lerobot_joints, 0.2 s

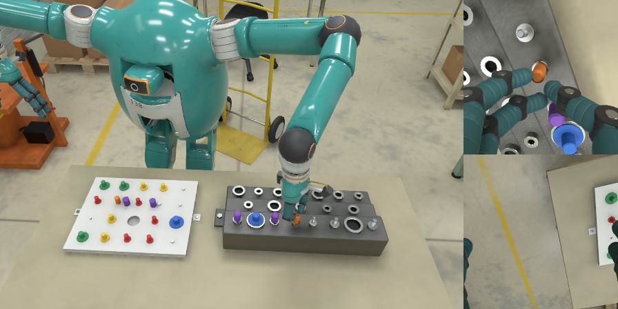R joints 95 94 -61 127 113 -95 -32, 340 -285 277, 0 0 -100, 0 100 0, 126, tips 0 -75 146, 12 74 147, -12 74 147. L joints 112 94 -118 98 -77 72 4, 412 486 135, -8 9 -99, 96 -26 -10, 3, tips 0 12 145, 12 -16 148, -12 0 143. Torso joints 469. Base. Camera 960 456 830, -71 -17 -69, -23 97 0
{"right_j1.pos": 95.3, "right_j2.pos": 93.6, "right_j3.pos": -60.7, "right_j4.pos": 127.5, "right_j5.pos": 112.8, "right_j6.pos": -95.0, "right_j7.pos": -31.5, "right_grip.pos": 100, "right_thumb_x.pos": 0.0, "right_thumb_y.pos": -74.9, "right_thumb_z.pos": 145.6, "right_index_x.pos": 11.5, "right_index_y.pos": 73.7, "right_index_z.pos": 146.7, "right_middle_x.pos": -11.5, "right_middle_y.pos": 73.7, "right_middle_z.pos": 146.7, "left_j1.pos": 112.2, "left_j2.pos": 94.2, "left_j3.pos": -118.2, "left_j4.pos": 98.2, "left_j5.pos": -77.2, "left_j6.pos": 72.1, "left_j7.pos": 4.2, "left_grip.pos": 2, "left_thumb_x.pos": 0.0, "left_thumb_y.pos": 11.7, "left_thumb_z.pos": 145.3, "left_index_x.pos": 11.5, "left_index_y.pos": -15.9, "left_index_z.pos": 147.7, "left_middle_x.pos": -11.5, "left_middle_y.pos": -0.4, "left_middle_z.pos": 142.5, "t1.pos": 469.1, "forward.pos": 0.0, "left.pos": 0.0, "turn_left.pos": 0.0}

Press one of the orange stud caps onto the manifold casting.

{"right_j1.pos": 95.3, "right_j2.pos": 93.5, "right_j3.pos": -60.8, "right_j4.pos": 127.4, "right_j5.pos": 112.8, "right_j6.pos": -95.0, "right_j7.pos": -31.6, "right_grip.pos": 100, "right_thumb_x.pos": 0.0, "right_thumb_y.pos": -74.9, "right_thumb_z.pos": 145.6, "right_index_x.pos": 11.5, "right_index_y.pos": 73.6, "right_index_z.pos": 146.8, "right_middle_x.pos": -11.5, "right_middle_y.pos": 73.6, "right_middle_z.pos": 146.8, "left_j1.pos": 114.2, "left_j2.pos": 93.3, "left_j3.pos": -116.5, "left_j4.pos": 102.0, "left_j5.pos": -77.1, "left_j6.pos": 74.6, "left_j7.pos": 9.8, "left_grip.pos": 14, "left_thumb_x.pos": 0.0, "left_thumb_y.pos": 18.5, "left_thumb_z.pos": 145.2, "left_index_x.pos": 11.5, "left_index_y.pos": -19.2, "left_index_z.pos": 146.8, "left_middle_x.pos": -11.5, "left_middle_y.pos": -14.7, "left_middle_z.pos": 145.1, "t1.pos": 469.1, "forward.pos": 0.0, "left.pos": 0.0, "turn_left.pos": 0.0}
